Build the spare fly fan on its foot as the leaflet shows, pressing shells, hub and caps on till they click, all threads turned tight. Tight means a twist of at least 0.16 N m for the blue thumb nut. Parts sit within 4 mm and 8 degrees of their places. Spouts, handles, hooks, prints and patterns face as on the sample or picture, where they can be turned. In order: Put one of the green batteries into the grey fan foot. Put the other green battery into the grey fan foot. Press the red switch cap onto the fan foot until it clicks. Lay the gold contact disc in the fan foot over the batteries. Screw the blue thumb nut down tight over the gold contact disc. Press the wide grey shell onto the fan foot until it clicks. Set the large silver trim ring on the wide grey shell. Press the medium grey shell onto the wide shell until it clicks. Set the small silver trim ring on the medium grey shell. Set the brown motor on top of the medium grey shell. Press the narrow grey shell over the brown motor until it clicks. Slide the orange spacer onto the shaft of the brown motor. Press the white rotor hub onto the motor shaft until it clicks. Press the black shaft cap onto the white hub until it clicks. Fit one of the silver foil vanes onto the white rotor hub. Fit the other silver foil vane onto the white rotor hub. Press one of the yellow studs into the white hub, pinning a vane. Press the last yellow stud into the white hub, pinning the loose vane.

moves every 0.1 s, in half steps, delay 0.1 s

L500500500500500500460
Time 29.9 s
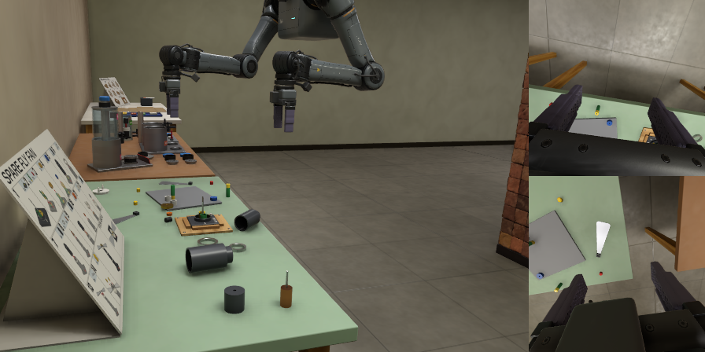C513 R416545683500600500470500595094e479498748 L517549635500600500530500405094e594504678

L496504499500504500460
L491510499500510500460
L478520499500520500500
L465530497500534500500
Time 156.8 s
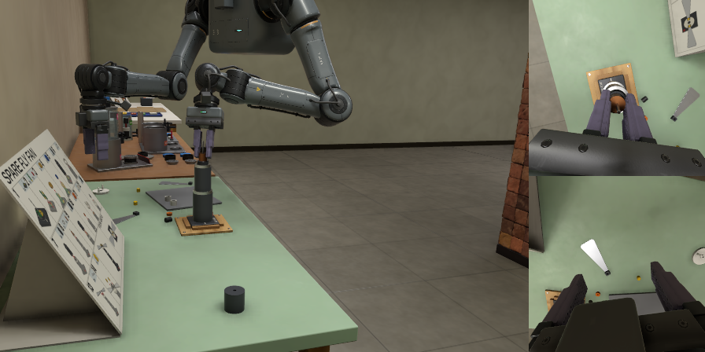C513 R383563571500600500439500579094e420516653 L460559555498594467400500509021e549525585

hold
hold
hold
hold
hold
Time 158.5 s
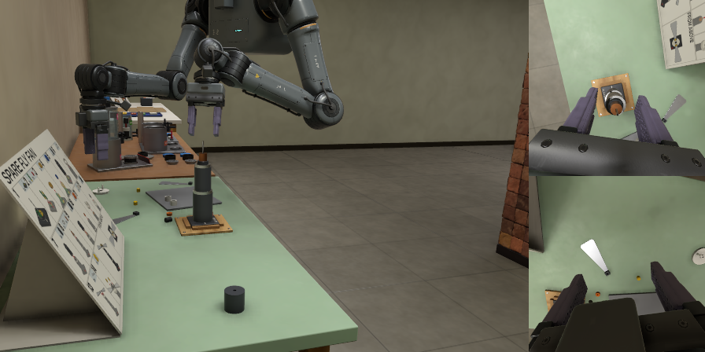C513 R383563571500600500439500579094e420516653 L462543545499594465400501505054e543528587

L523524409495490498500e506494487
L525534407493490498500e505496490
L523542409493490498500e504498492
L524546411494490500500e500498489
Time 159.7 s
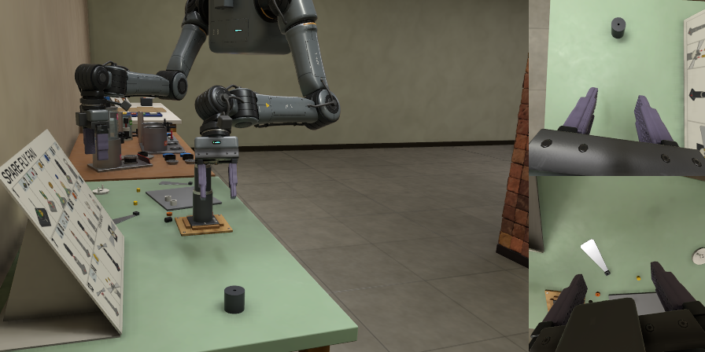C513 R383563571500600500439500579094e420516653 L478571486511588453401503483054e538525573

L522546410492492501500
L522546412494492500500e468490458
L522546412494492500500e463488456
L522546410492492501500e460482452
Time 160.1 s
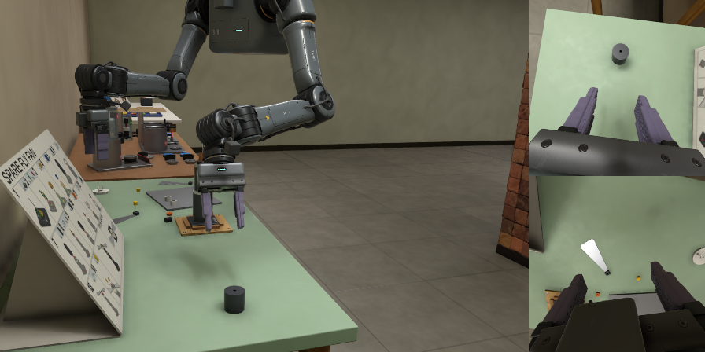C513 R383563571500600500439500579094e420516653 L483581466514585450403502477054e531523564

L522544412492492501500
L519540421492492501500
L515534433494494500500
L509524454496496499500
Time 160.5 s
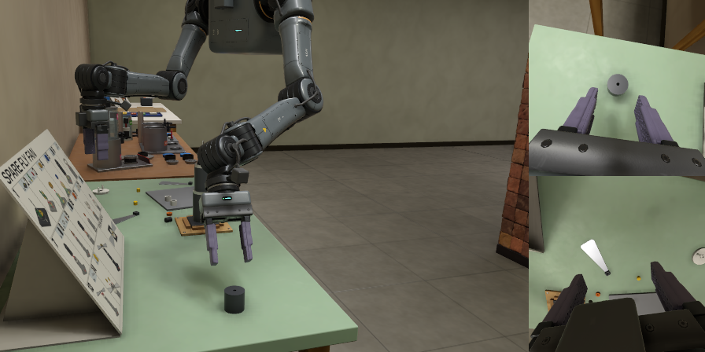C513 R383563571500600500439500579094e420516653 L487590448517583446404500471054e521517553

L505514473
L504508488498498501500
L501502497
hold
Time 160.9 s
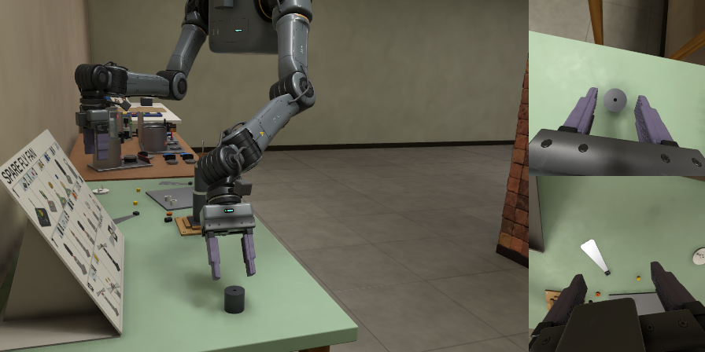C513 R383563571500600500439500579094e420516653 L488592445517582445405500469054e518515550

hold
L500508500
L500520500
L500534500
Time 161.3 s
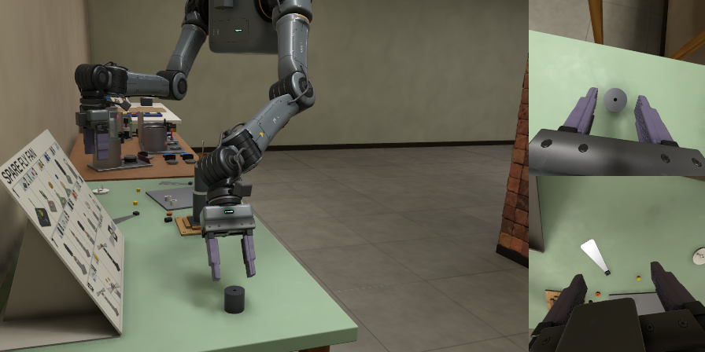C513 R383563571500600500439500579094e420516653 L488594445517582445405500470054e517515550

L498544501
L499544503
L500538500
L500526500
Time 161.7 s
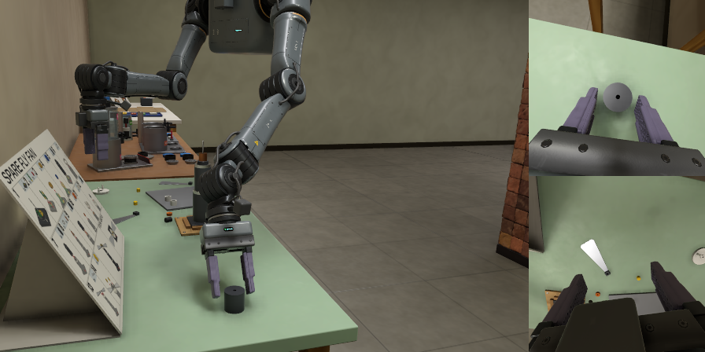C513 R383563571500600500439500579094e420516653 L488603445517582445405500470054e509512547

L500512500
hold
hold
hold
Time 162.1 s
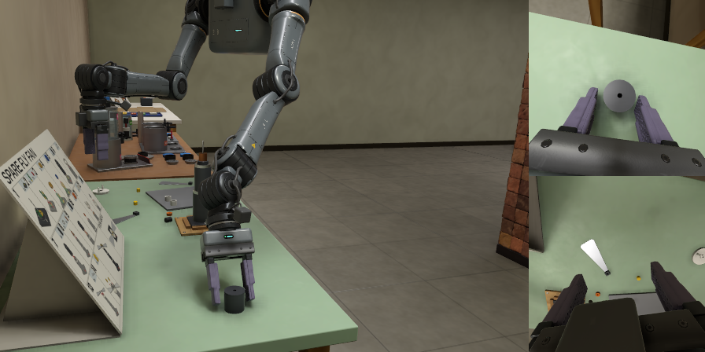C513 R383563571500600500439500579094e420516653 L488605445517582445405500470054e507511546

hold
L500500500500500500460
L500500500500500500460
L500500500500500500460
hold
L500500500500500500460
L500500500500500500463
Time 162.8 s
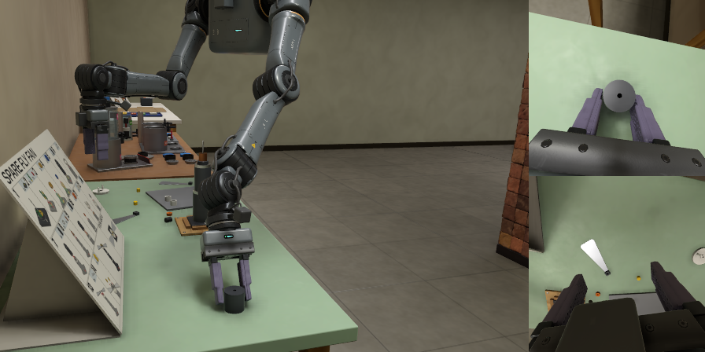C513 R383563571500600500439500579094e420516653 L488605445517582445405500470036e507511546

hold
hold
L500496500
L500490500
L502482499
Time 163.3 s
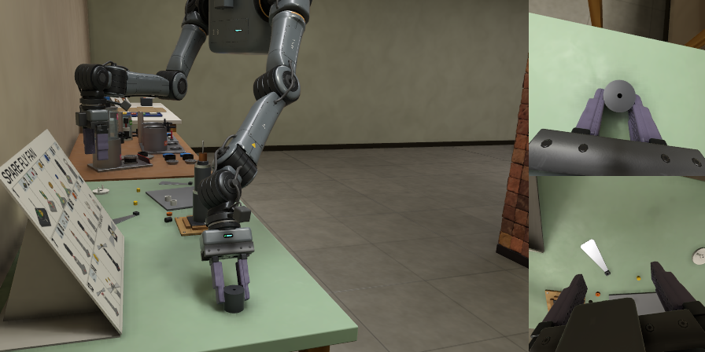C513 R383563571500600500439500579094e420516653 L488603445517582445405500470036e509512546

L500476500
L500474500
L500478500
L500486500
